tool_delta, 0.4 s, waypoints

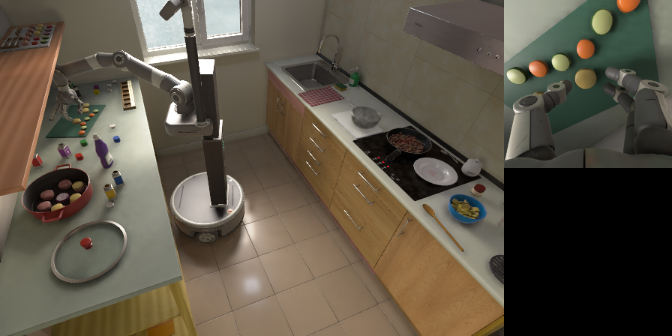R -1161 1052 1626, -5 100 -7, -52 -9 -85, 56, tips 0 -41 176, 30 39 178, 0 38 178, -30 124 157. Base. Camera 1122, 0 68 73, 100 0 0

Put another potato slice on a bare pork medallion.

R495497520510501500501t500500500i500500500m500499500r500500500 B500500500
